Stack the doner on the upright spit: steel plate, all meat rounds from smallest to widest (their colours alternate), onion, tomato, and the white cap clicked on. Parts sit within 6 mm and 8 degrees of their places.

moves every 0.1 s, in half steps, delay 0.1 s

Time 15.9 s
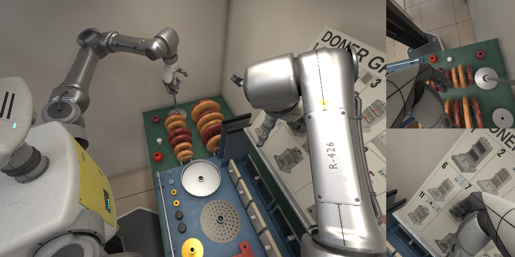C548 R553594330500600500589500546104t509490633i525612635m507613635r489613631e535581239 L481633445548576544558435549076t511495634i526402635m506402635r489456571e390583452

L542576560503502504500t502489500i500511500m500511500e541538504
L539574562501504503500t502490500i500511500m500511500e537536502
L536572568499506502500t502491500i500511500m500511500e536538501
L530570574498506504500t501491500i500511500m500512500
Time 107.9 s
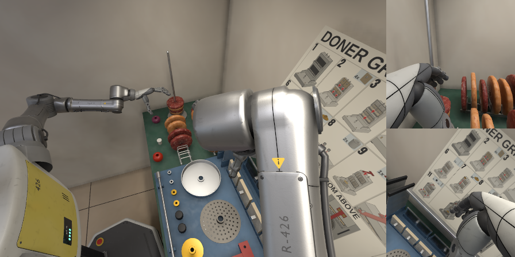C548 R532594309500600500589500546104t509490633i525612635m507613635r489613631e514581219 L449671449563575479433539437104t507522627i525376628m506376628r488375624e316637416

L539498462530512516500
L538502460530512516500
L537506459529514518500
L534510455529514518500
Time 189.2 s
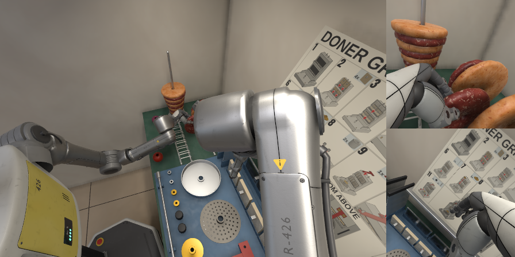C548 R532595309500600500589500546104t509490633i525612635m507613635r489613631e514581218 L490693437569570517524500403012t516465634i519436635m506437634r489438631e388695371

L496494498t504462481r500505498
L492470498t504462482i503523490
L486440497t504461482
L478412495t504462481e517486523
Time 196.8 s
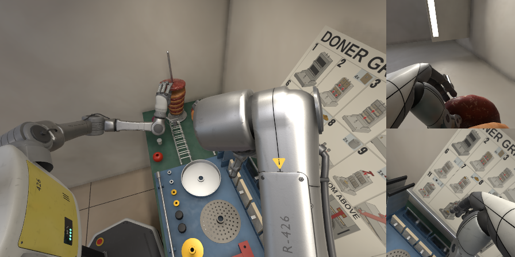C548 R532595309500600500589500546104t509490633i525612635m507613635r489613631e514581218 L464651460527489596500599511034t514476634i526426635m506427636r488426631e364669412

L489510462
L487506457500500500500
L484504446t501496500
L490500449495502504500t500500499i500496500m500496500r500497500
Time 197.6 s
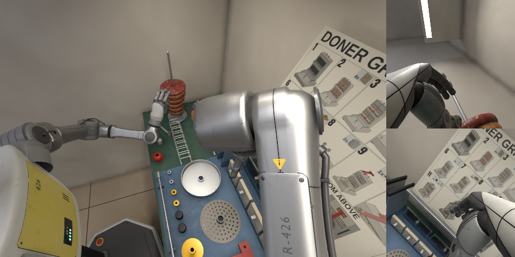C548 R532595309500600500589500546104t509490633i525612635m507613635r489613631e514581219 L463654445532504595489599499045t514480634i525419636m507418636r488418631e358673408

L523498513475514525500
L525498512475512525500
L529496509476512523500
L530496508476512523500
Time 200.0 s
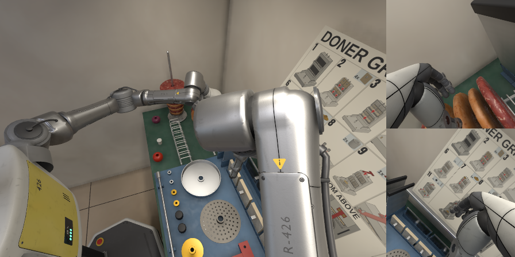C548 R532595309500600500589500546104t509490633i525612635m507613635r489613631e514581218 L523666427492599507406495466049t513482634i525417636m507416636r488416631e414635418

L525506468481510517500
L514502478487506511500
hold
hold
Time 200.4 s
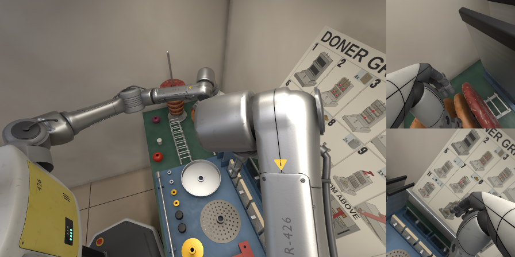C548 R533595309500600500589500546104t509490633i525612635m507613635r489613631e514581218 L527667421480598495406480474049t513482634i525417636m507416636r488416631e426629411

L497498501
hold
L498510499
L498528499
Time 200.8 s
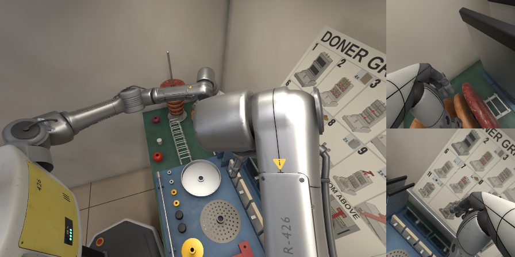C548 R532595309500600500589500546104t509490633i525612635m507613635r489613631e514581218 L527667421481598495406480473049t513482634i525417636m507416636r488416631e426629411

L497542501
L497548501
L496542500
L496528500
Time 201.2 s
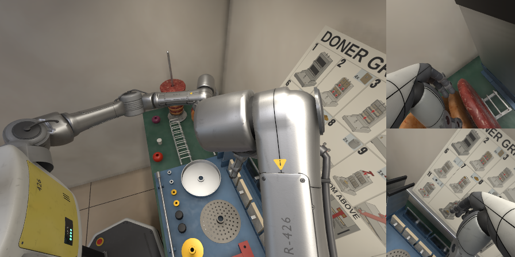C548 R532595309500600500589500546104t509490633i525612635m507613635r489613631e514581218 L528677421481598495406480473049t513482634i525417636m507416636r488416631e426633410

L488516498501498494500
L474506493504498484500m500501500
L460502489505500478500
L452500487506500476500m499504500e422538530
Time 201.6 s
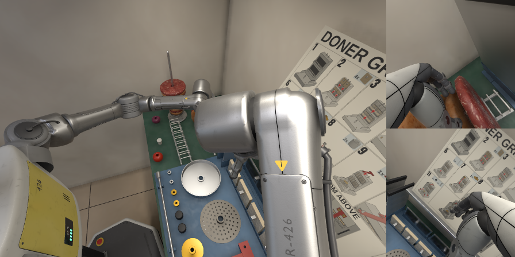C548 R533595308500600500589500546104t509490633i525612635m507613635r489613631e514581218 L525679421489599498405489472050t513482634i525417636m507414635r488416631e420638412

L450502486507500474500
L452504487507500474500
L453506486505500475500m500504500
L453508486505500475500
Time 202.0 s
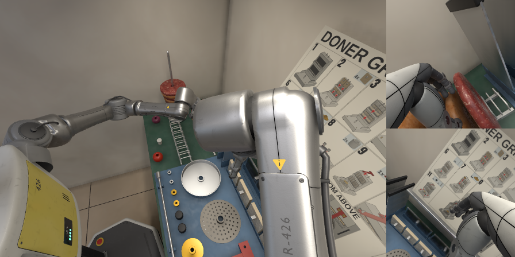C548 R532594309500600500589500546104t509490633i525612635m507613635r489613631e514581218 L516678418510599504404511472050t513482634i525417636m506415635r488416631e402647418

L455510486507500474500
L455512486507500474500m500504499
L455512486505502475500
L455514486506502476500
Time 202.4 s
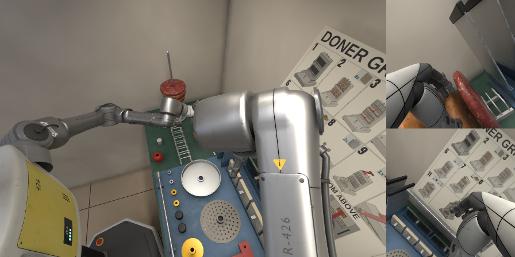C548 R532594309500600500589500546104t509490633i525612635m507613635r489613631e514581218 L508679416530595509409531474050t513483634i525417636m506417635r488416631e386657418

L458516486507500474500m501502500
L459518487507500474500t500498500m501501501
L459520487506500473500
L459522487508500473500m500500501
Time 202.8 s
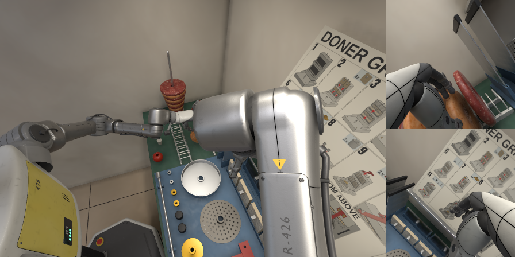C548 R532594309500600500589500546104t509490633i525612635m507613635r489613631e514581218 L499682414548587514417550477049t513483634i525417636m507418635r488416631e370669411

L461512488507500479500
L465490490504500489500m500499500e461518479
L469472490499498493500t500499500i500504500m499500500r500504500e474500497
L473470492494494494500i500506500r500505500
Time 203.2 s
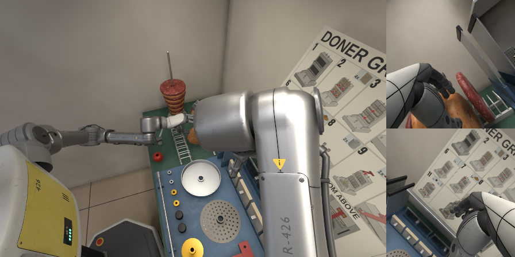C548 R532595309500600500589500546104t509490633i525612635m507613635r489613631e514581218 L492682412559579517424561478048t513482634i525417636m507418635r488416631e359679402

L478478495489486496500i500506500r500505500
L488490498481478494500t500498500i500501500r500505500
L494498499478474490500t501482497i499508498m500505499
L496500500478472490500t500499500i500502500m501501500r500501500
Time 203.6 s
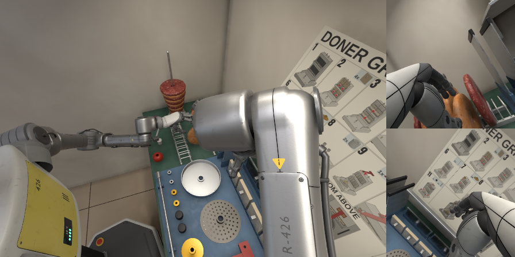C548 R532594309500600500589500546104t509490633i525612635m507613635r489613631e514581219 L488678411561578516431562462044t513481634i525422636m506418635r488423631e357683397

L494500499477470492500t500499500m501504500r500501500
L494502499475472491500t500502501m500504500
L494502499478472490500t501486497i499507498m500504499
L494502499478472490500t500500501i500500499m500501500e534530439
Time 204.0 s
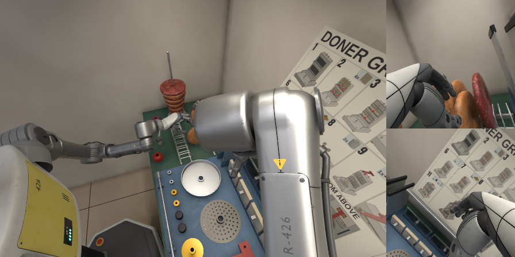C548 R532595309500600500589500546104t509490633i525612635m507613635r489613631e514581219 L487679411563576515445557439035t514476634i525425636m506423635r488424631e362692383

L494500499478470490500t500501500i500499500
L496500500477470492500t499505502m500500501
L495500502477472492500t500501500
L494502499476472489500m500501500e536512456
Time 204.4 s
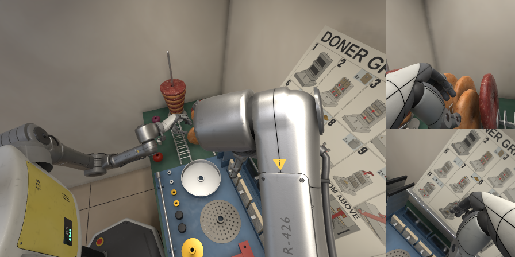C548 R532595309500600500589500546104t509490633i525612635m507613635r489613631e514581219 L486679411565575515464547419033t515474634i525425635m507424635r488424631e369698370

L494502499476472489500e528504479
L494502499477472492500e527500488
L493502501477472492500e525496500
L493500501477472492500e522494514
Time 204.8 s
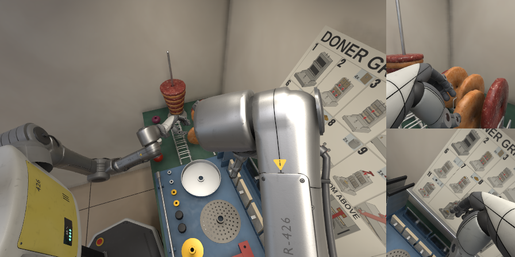C548 R532594309500600500589500546104t509490633i525612635m507613635r489613631e514581219 L485680411567573516486533407033t515474634i525425635m507424635r488424631e375700363

L495500502477472492500e525494512
L496502500475472491500e526494507
L494500499475472491500e524490515
L493500501477472492500e524490518
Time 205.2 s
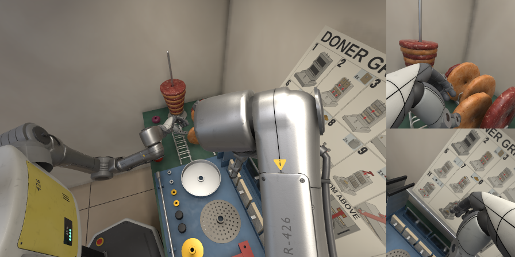C548 R532595309500600500589500546104t509490633i525612635m507613635r489613631e514581219 L484680411569571517508516402033t515474634i525425635m507424635r488424631e379699365

L495502502479476493500e526494510
L496500500482480492500e522494510
L496500498487486495500e515492510
hold
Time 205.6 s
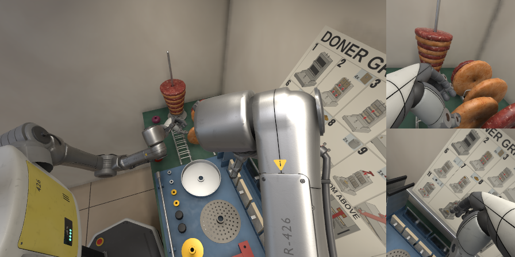C548 R533595309500600500589500546104t509490633i525612635m507613635r489613631e514581219 L484681411570569519526500403033t515474634i525425635m507424635r488424631e384697367

L497498501
hold
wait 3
L499500502
L498500504
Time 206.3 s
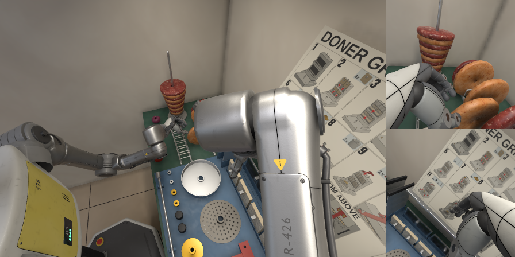C548 R532595309500600500589500546104t509490633i525612635m507613635r489613631e514581218 L484681411570569519527499404033t515474634i525425635m507424635r488424631e384697368

hold
hold
hold
L515512506
L534524512497502501500
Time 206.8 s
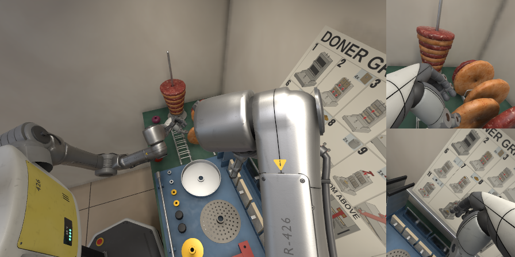C548 R532595309500600500589500546104t509490633i525612635m507613635r489613631e514581218 L484681412570569519527499404033t515474634i525425635m507424635r488424631e384697368

L539530512
L534530509500502500500e514494508
L528528507e511496509
L524524506
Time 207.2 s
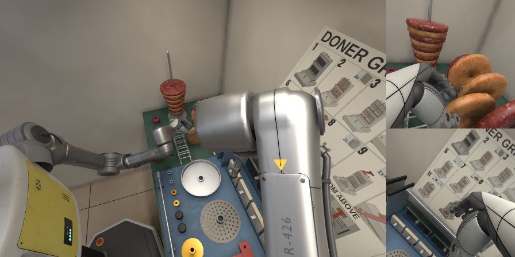C548 R533595309500600500589500546104t509490633i525612635m507613635r489613631e514581218 L492687414569570517526498403033t515474634i525425635m507424635r488424631e388696369

L514514503
hold
hold
Lt500499500i500501500m500502500r500502500
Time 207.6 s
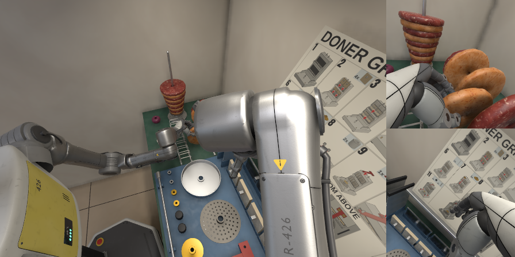C548 R532595309500600500589500546104t509490633i525612635m507613635r489613631e514581219 L495691415570570517525498403033t515474634i525425635m507424635r488424631e389695369

Lt501496500i500505500m500505500r500505500
hold
Lt501496500i500505500m500505500r500505500
Lt500497500i500505500m500505500r500505500
Lt500497500i500505500m500505500r500505500
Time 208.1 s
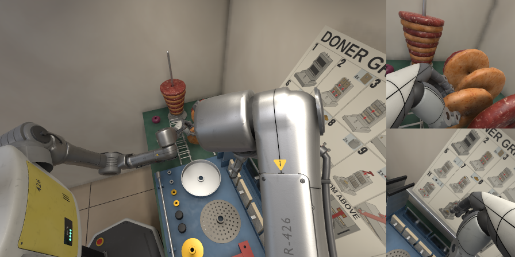C548 R532595309500600500589500546104t509490633i525612635m507613635r489613631e514581218 L495691415570570517525498403024t515470634i525430635m507429635r488429631e389695369

Lt500497500i500505500m500505500r500505500
Lt501497500i500505500m500505500r500505500
Lt500499500i500501500m500501500r500506500
Lt501484495i499508497m500503498r500502499
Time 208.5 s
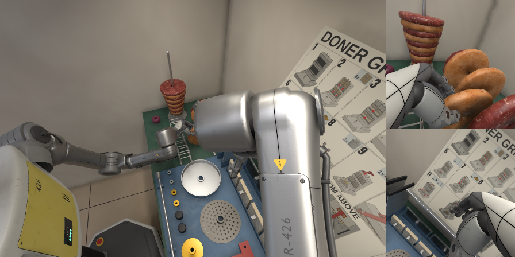C548 R532595309500600500589500546104t509490633i525612635m507613635r489613631e514581219 L495691415570570517525498403017t515468634i525435636m507435636r488435632e389695369

Lt504468487i498515493m499507496r500504498
Lt505459480i497521490m499511494r500506498
Lt505461481m499510495r500506498
L498498499t504462482i497522490m500511495
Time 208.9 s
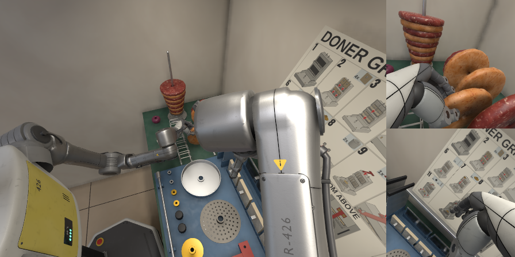C548 R533595309500600500589500546104t509490633i525612635m507613635r489613631e514581219 L495691415569570517525498403013t516465633i525436635m506436635r488436631e389695369

Lt504463482r501506498
Lt504463482i497523490
Lt504462482i496522490
L497492501t504462482
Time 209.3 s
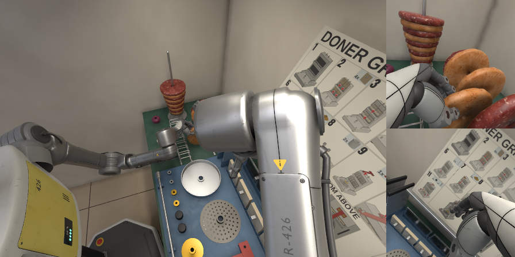C548 R532595309500600500589500546104t509490633i525612635m507613635r489613631e514581219 L495691415569570517525498403013t516465633i527436635m507436634r489436632e389695369

L492468498t504462482r500507497
L486438497t505461481i492519491
L479410493t505461481i491519491m499510496e524486518
L475396491503500499500t505461481i491520491r500506498e532480525
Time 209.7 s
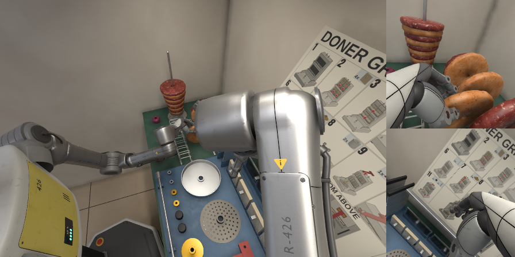C548 R533595309500600500589500546104t509490633i525612635m507613635r489613631e514581219 L494685415569570517525498403012t516466634i530438634m507436634r489436631e391695369

L479396488511500501500t505461481e537478525
L481404485519498503500t505462482i497523490e535476524
L487420482526498507500t505462482i502525489r500502500e527478526
L491434479534498509500t504462482
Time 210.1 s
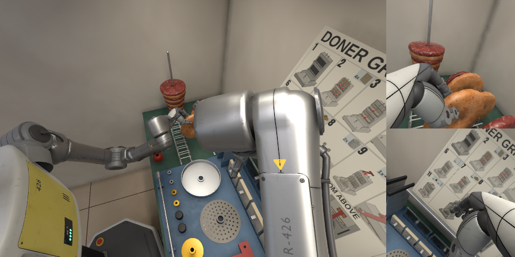C548 R532595309500600500589500546104t509490633i525612635m507613635r489613631e514581218 L489665413568570522526506404012t516465633i518435635m506437634r489440630e397690374

L491442479536498509500t504462482e515486518
L491444479536498509500t504462482e518496496
L493442480536500509500t504462482r500502499e522502478
L494442483535500510500t503462482i504525489e517498489
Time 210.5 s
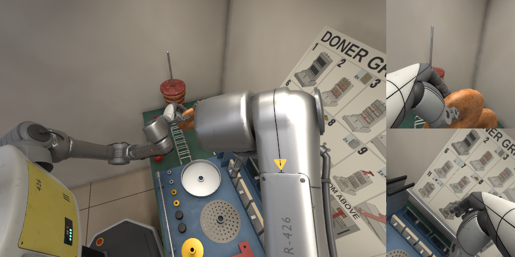C548 R532595309500600500589500546104t509490633i525612635m507613635r489613631e514581218 L488652409562567541526532409012t516465633i517435635m505437634r489441630e402688377

L491444488535498510500t503462482e511492506
L489444491538498510500t503463482e507494504
L489442496536498509500t502463482e504492514
L488442500536498509500t502463482i499524489
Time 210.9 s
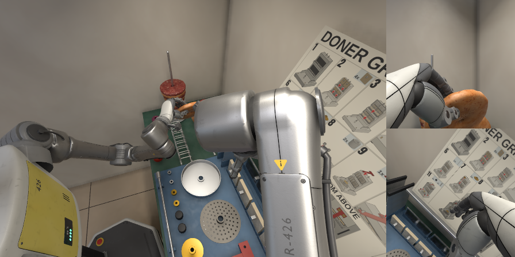C548 R533595309500600500589500546104t509490633i525612635m507613635r489613631e514581218 L486639407557558558523557421013t516465633i523435635m506437635r489438631e405687376

L486440508536498509500t502463482
L485442515536498509500t502463482
L486440522536498509500t502463482i501525488
L485438528538500510500t502463482e477466567
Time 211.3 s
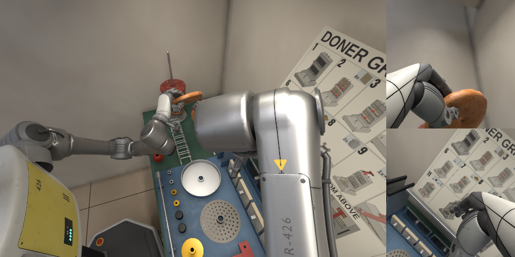C548 R533595309500600500589500546104t509490633i525612635m507613635r489613631e514581218 L483627409552545573519577439012t516465633i520435635m506437635r489439631e404683384

L481436535538500510500t501463482r499504499e467462573
L480436544535498510500t501463482i498523490r499505498e462458573
L479432555536498509500t501463482i497522490r500506497e452452574
L476432564536500509500t501463483r500507497e440448576
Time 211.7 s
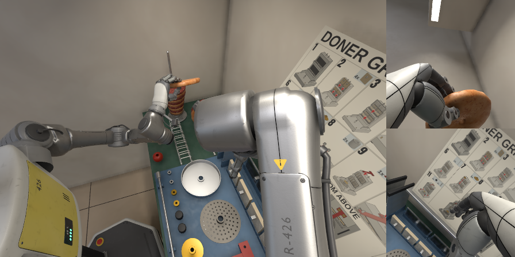C548 R532595309500600500589500546104t509490633i525612635m507613635r489613631e514581218 L480613417548528583512592463012t516465633i525436635m506436635r488437632e398675399

L473436574536500509500t501463482i495520491e429444575
L470440579536498509500t501463483i496521491r500507497e422438571
L467448585534498509500t501463482e412436564
L461458588530498508500t501463483i497522490e407438552
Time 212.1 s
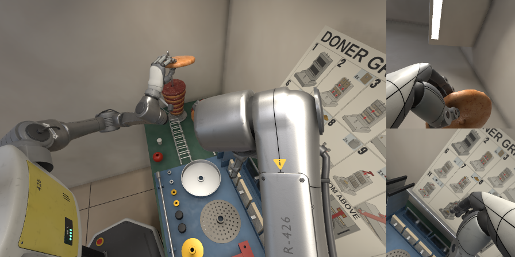C548 R532595309500600500589500546104t509490633i525612635m507613635r489613631e514581218 L475598434546508589505599488013t516465633i525435635m506436635r488437632e383663415

L457474590527500506500t501463483e405444539
L455492589522500505500t501463483e409452528
L458508575514498503500t501463483e428466515
L466516554509498500500t501463483
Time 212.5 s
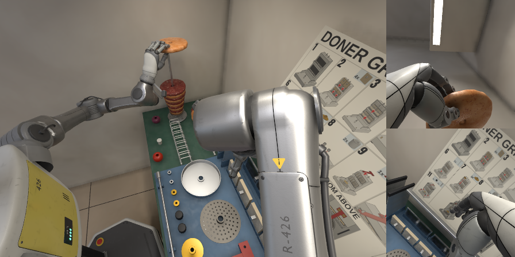C548 R532595309500600500589500546104t509490633i525612635m507613635r489613631e514581218 L467593454545494589500600507013t516465633i526436635m506436635r488437632e362650424

L481512526t501463483
L493502505t501463483
Lt501464483
Lt501464483
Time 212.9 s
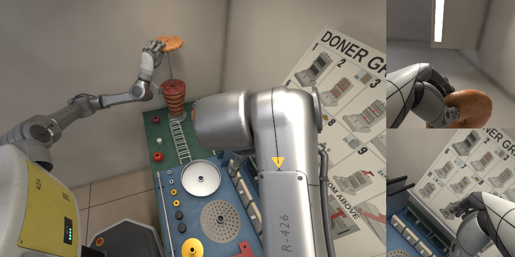C548 R532595309500600500589500546104t509490633i525612635m507613635r489613631e514581218 L463596462545491589499599511013t516465633i526436635m506436635r488437632e355648425

Lt501464483
Lt501464483
L498494495t501464483
L499494493t501464483
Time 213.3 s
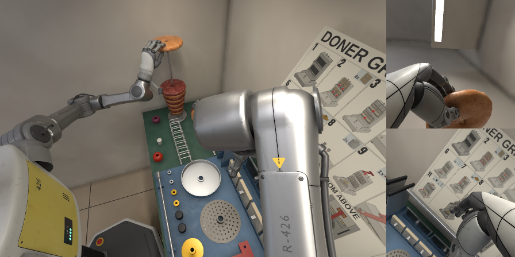C548 R532595309500600500589500546104t509490633i525612635m507613635r489613631e514581218 L462596462545491589499599510013t516465633i526436635m506436635r488437632e355648425

L499494493t501464483
Lt500464483
Lt500464483
Lt500464483
L497502496t500464483
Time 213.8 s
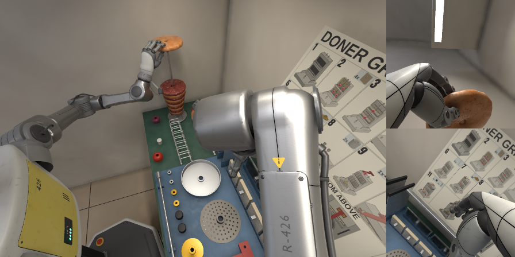C548 R532595309500600500589500546104t509490633i525612635m507613635r489613631e514581218 L462595461545491589499599510013t516465633i526436635m506436635r488437632e355648425

L496518500496502498500t500464483
L495530502494502499500t500464483
L496530498496502498500t500464483
L497530496t500464484
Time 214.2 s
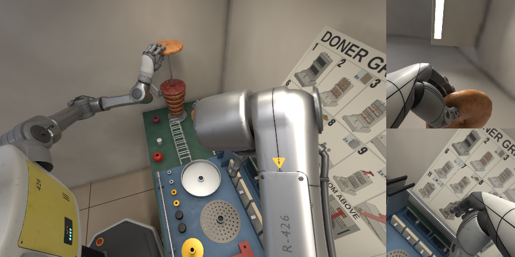C548 R532595309500600500589500546104t509490633i525612635m507613635r489613631e514581218 L462601462546494589500600507013t516465633i526436635m506436635r488437632e354650423

L497530496t500464484e500510496
L499542497t500464484i496523490e498512495
L499566497t500464484e498522487
L499586497t500464483i495522490e497532480
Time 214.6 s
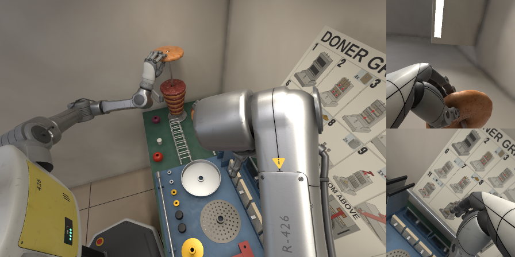C548 R532595309500600500589500546104t509490633i525612635m507613635r489613631e514581219 L462610462546494589500600507013t516465633i529437635m506436635r488436632e353653422

L499598497t501462483i492518492e499538477
L499602497t501462482e502538476
L499600497t501462482i493519491e505534478
L499584497t501463482i495521489e508528482
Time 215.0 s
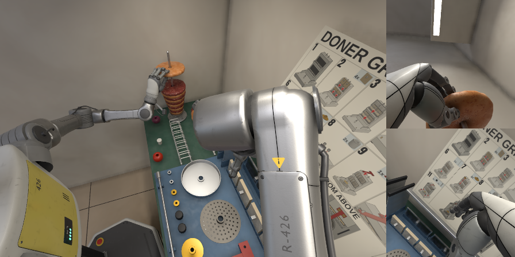C548 R532595309500600500589500546104t509490633i525612635m507613635r489613631e514581218 L462632462546494589501600507013t516465633i526436636m506437635r488437631e351660417

L499564497t501463483i495523489e509522487
L499540497499500502500t500479493i497513495m500506497r500504498e509514491
L499514497t500499500i503503500m500501500r500499500e506506497
L497498496t500501500i507501500m500499500r500497501e504502500
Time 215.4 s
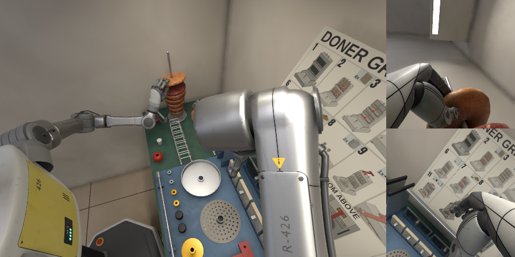C548 R532594309500600500589500546104t509490633i525612635m507613635r489613631e514581218 L462645462546494589500600506013t516465633i521434636m506436635r488439630e352665414

L495494493t500501500r500498501e504500500
L497496494t500499499i501500499m500499499r500498500
Lt500499500i500499500m500499500
Lt500501499i500496500m500495500r500495500
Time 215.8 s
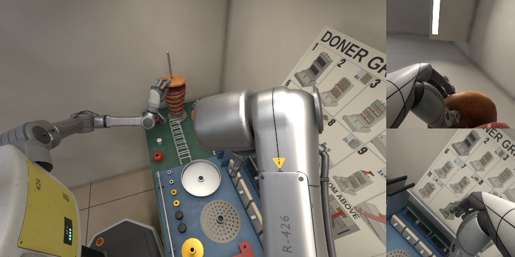C548 R532594309500600500589500546104t509490633i525612635m507613635r489613631e514581218 L462645461546495589500600506019t515470634i526434636m506435635r488435631e351665414

L497496496t499504500i499491500m500492500r500491500
Lt499505500i499493500
L497498496i499496500
L493502484
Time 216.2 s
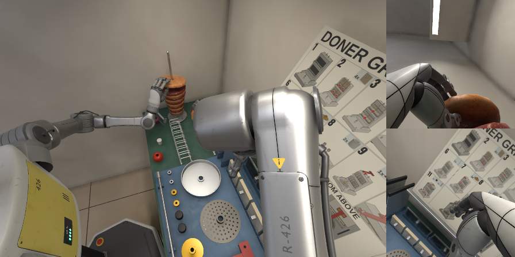C548 R532595309500600500589500546104t509490633i525612635m507613635r489613631e514581218 L461645461546494589500600507032t514475634i525426636m506427635r488427631e351665414

L486508472t500499500
L481510464t500498500
L480508462t501496500
L479506452t501494500
